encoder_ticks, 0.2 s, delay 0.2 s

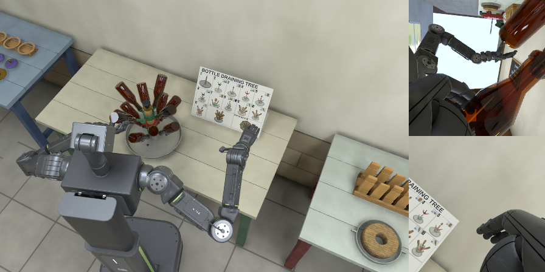R joints -47 50 67 127 53 -48 20, 389 -539 339, 52 -17 -84, 80 -26 55, 81, tips 12 -10 103, 17 88 105, 4 89 105, -10 90 103, -24 88 86. L joints 20 52 -42 125 -7 36 -56, 392 44 370, 52 -56 64, 62 77 17, 43, tips 13 -12 104, 18 -67 105, 3 -68 105, -11 -69 102, -23 -66 92. Torso joints 707. Base. Camera -519 -485 1727, 54 9 -84, 14 -99 -1
1518,2615,2807,3488,2655,1506,2281,81,12,-10,103,17,88,105,4,89,105,-10,90,103,-24,88,86,2275,2644,1567,3475,1964,2461,1410,43,13,-12,104,18,-67,105,3,-68,105,-11,-69,102,-23,-66,92,707,0,0,2048

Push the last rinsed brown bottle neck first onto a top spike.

1518,2614,2806,3488,2654,1507,2280,81,12,-11,104,17,89,105,4,89,105,-10,90,103,-24,88,86,2292,2633,1540,3446,1973,2473,1389,29,14,-47,93,17,-47,100,3,-56,102,-10,-64,102,-23,-65,92,707,0,0,2048
